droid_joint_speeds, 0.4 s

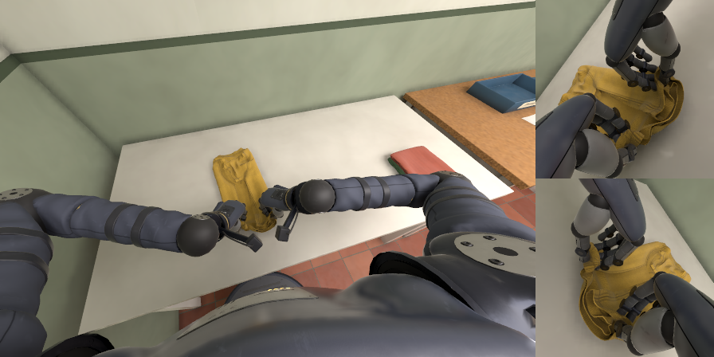R joints 44 50 -76 141 30 -72 47, 337 -80 69, -3 0 -100, 76 65 -3, 1, tips 16 43 122, 21 58 125, 4 59 124, -13 56 122, -27 57 109. L joints 71 31 -106 139 25 -83 88, 327 24 68, -4 0 -100, -89 46 4, 3, tips 16 -40 123, 21 -59 125, 4 -57 125, -13 -54 122, -27 -56 110. Torso joints 697. Base. Head -13 55. Camera 120 -16 597, 55 -13 -82, -23 -97 0

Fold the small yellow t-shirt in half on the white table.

[0.28, -0.08, 0.21, -0.10, 0.48, -0.12, -0.07, 1.00, 0.000, 0.000, 0.000, 0.000, 0.000, 0.000, 0.000, 0.000, 0.000, 0.000, 0.000, 0.000, 0.000, 0.000, 0.000, 0.23, 0.10, 0.26, -0.05, 0.47, 0.10, -0.20, 1.00, 0.000, 0.000, 0.000, 0.000, 0.000, 0.000, 0.000, 0.000, 0.000, 0.000, 0.000, 0.000, 0.000, 0.000, 0.000, 0.000, 0.000, 0.000, 0.000, 0.00, 0.00]
